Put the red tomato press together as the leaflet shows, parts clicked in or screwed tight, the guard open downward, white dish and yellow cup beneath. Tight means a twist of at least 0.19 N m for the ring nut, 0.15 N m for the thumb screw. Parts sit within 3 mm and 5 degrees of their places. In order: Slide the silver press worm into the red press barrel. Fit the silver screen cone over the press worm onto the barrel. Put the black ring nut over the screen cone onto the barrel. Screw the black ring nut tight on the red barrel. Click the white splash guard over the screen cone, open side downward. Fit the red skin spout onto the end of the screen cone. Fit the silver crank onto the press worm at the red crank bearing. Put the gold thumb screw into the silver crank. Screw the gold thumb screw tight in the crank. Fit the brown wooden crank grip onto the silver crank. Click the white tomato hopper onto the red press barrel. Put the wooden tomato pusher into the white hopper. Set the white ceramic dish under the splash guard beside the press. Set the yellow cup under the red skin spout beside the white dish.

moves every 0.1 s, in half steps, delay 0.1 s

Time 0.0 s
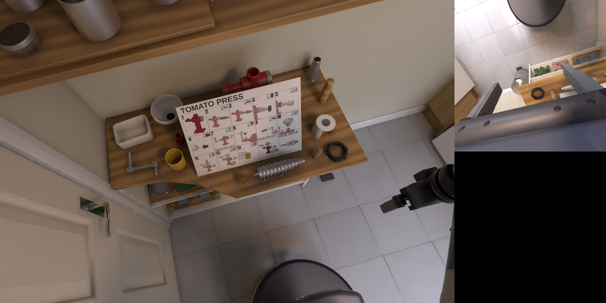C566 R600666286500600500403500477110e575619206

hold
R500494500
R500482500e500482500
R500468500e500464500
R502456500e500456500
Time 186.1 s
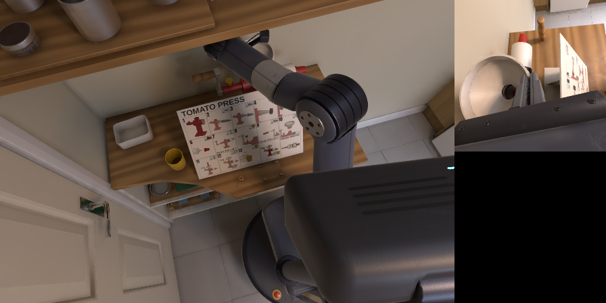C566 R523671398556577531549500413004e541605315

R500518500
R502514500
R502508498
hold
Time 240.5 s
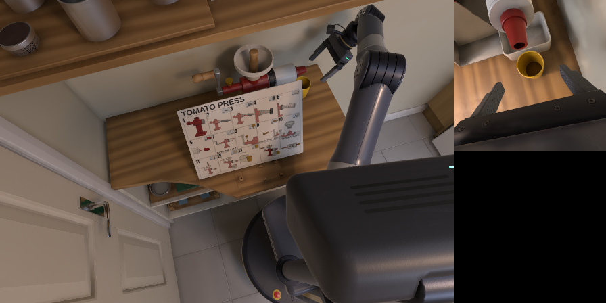C566 R576711427444582486475500597100e585635358

hold
hold
hold
hold
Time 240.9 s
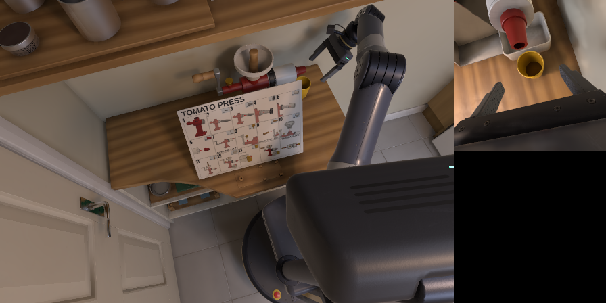C566 R576711427444582486475500597100e585635358

done
